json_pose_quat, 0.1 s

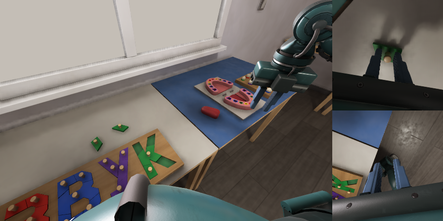R 341 -346 237, 0 0 -100, -53 -85 0, 24. L 442 660 22, -1 0 -100, 88 -48 -1, 24. Base. Camera 110 -15 488, 71 -14 -69, -19 -98 0
{"right": {"position": [0.341, -0.346, 0.237], "rotation": [0.001, 0.962, -0.274, 0.002], "gripper": 0.024}, "left": {"position": [0.442, 0.660, 0.022], "rotation": [0.002, -0.861, -0.509, 0.006], "gripper": 0.024}, "base": [0.000, 0.000, 0.000]}

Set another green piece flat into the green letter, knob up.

{"right": {"rotation": [0.002, 0.962, -0.274, 0.002]}, "left": {"position": [0.441, 0.660, 0.022], "rotation": [-0.001, -0.861, -0.509, 0.003], "gripper": 0.000}}
